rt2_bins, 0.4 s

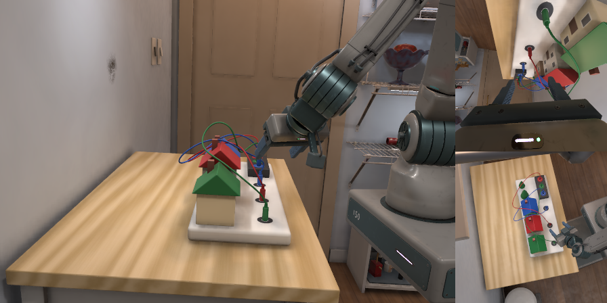R 392 -23 160, 13 -75 -65, 98 18 0, 70. Base. Camera 609 735 352, -14 -96 -24, -99 13 5

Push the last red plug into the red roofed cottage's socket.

0 126 140 143 127 128 128 93 128 128 128
